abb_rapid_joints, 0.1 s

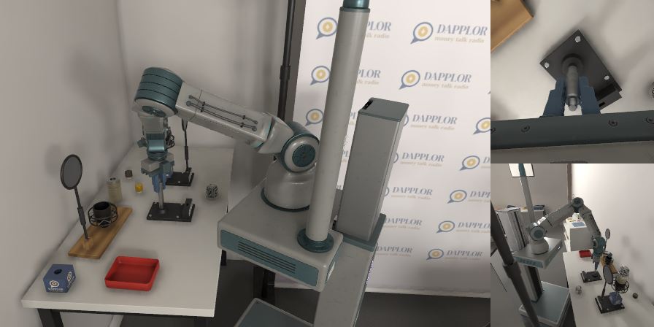R joints -47 62 -57 112 72 51 135, 531 42 110, 1 0 -100, -9 -100 0, 18. Torso joints 591. Base. Camera -245 837 786, 42 -78 -47, -87 -50 4
MoveAbsJ [-47.5,62.3,-57.2,111.9,72.0,51.4,135.4], vmax, fine, tool0;
g_MoveTo 17.5;
Set_torso [591.2];
Set_base [0.0,0.0,0.0];

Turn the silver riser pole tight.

MoveAbsJ [-47.9,62.8,-57.9,112.0,72.8,52.3,144.4], vmax, fine, tool0;
g_MoveTo 9.0;
